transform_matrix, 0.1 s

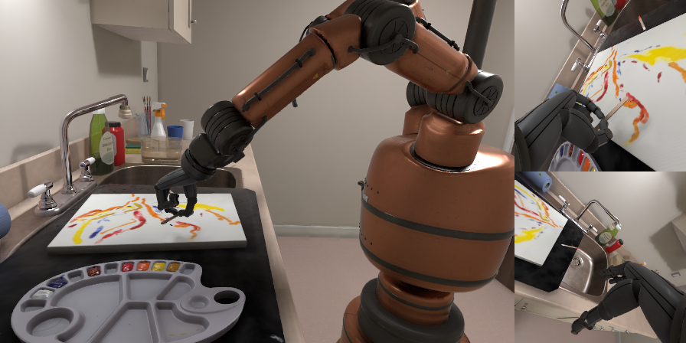R 471 89 279, 0 0 -100, 100 0 0, 81, tips 13 -10 103, 18 89 104, 3 90 105, -11 90 102. L 564 498 69, 1 -1 -100, -100 5 -1, 0, tips 15 -30 90, 16 -45 91, 5 -38 54, -8 -35 49. Camera 259 1031 334, 26 -93 -26, -96 -28 6
right matrix: 0.001 1.000 0.000 0.471 1.000 -0.001 0.000 0.089 0.000 0.000 -1.000 0.279; gripper: 0.081; thumb: 0.013 -0.010 0.103; index: 0.018 0.089 0.104; middle: 0.003 0.090 0.105; ring: -0.011 0.090 0.102
left matrix: -0.052 -0.999 0.010 0.564 -0.999 0.052 -0.007 0.498 0.006 -0.011 -1.000 0.069; gripper: 0.000; thumb: 0.015 -0.030 0.090; index: 0.016 -0.045 0.091; middle: 0.005 -0.038 0.054; ring: -0.008 -0.035 0.049

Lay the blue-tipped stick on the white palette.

right matrix: 0.001 1.000 0.000 0.471 1.000 -0.001 0.000 0.088 0.000 0.000 -1.000 0.279
left matrix: 0.105 -0.994 0.011 0.557 -0.994 -0.105 -0.006 0.541 0.007 -0.010 -1.000 0.069; thumb: 0.015 -0.033 0.089; index: 0.016 -0.043 0.090
